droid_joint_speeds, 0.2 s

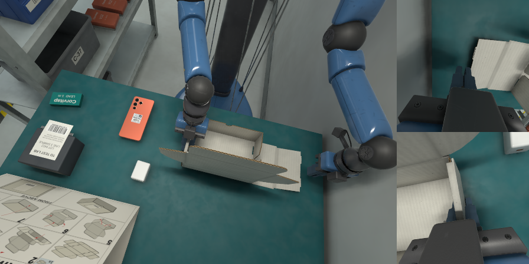R joints -19 6 80 -9 -64 21, 542 -90 23, 42 0 -91, 0 -100 0, 14. L joints 16 19 73 4 -93 -16, 536 328 60, 1 -7 -100, 0 -100 7, 6. Torso joints 774. Base. Camera 765 -68 687, -39 0 -92, -22 97 10

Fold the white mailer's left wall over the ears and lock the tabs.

[0.00, 0.00, 0.00, 0.00, 0.00, 0.00, 0.88, 0.02, 0.00, -0.02, 0.00, 0.02, -0.02, 0.92, 0.000, 0.000, 0.000, 0.00]
